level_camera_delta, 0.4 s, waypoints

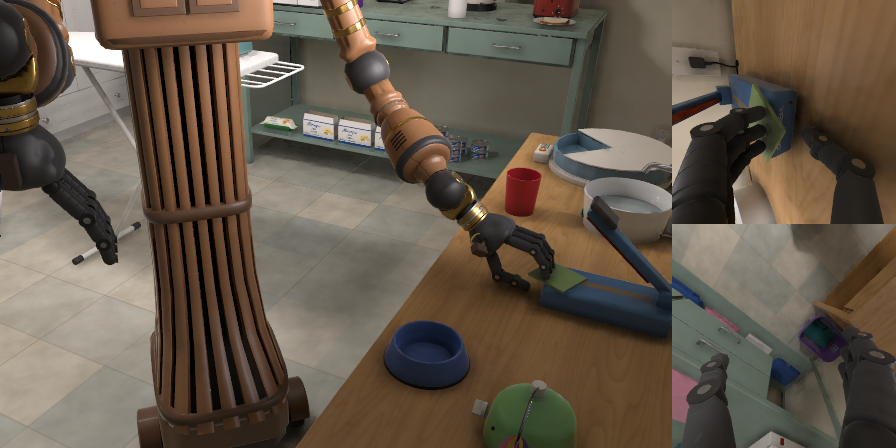R -330 364 627, 0 100 0, 95 0 30, 126, tips 0 -75 145, 23 74 147, 0 74 147, -23 74 147. L 378 663 1054, 71 59 -38, -52 81 28, 41, tips 0 30 145, 23 -29 146, 0 -29 147, -23 -29 146. Camera 1403, 0 47 89, 100 0 0

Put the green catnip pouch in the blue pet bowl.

R500500500 L504495498497500494495t500496500i500504500m500504500r500503499
